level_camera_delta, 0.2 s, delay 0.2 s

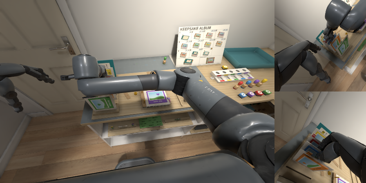R -197 399 377, -1 100 6, -13 -6 99, 7, tips 17 35 123, 25 59 125, 6 58 125, -13 41 67. L -336 265 203, -1 100 0, -21 0 -98, 96, tips 17 13 122, 29 -106 123, 6 -107 125, -18 -107 121. Base. Head -8 52. Camera 572, 0 79 62, 100 0 0

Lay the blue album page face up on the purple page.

R500500500500500500493t500500500i500494500m500498499r500500500 L500500500t500500500i500500500m500500500r500500500 B500500500
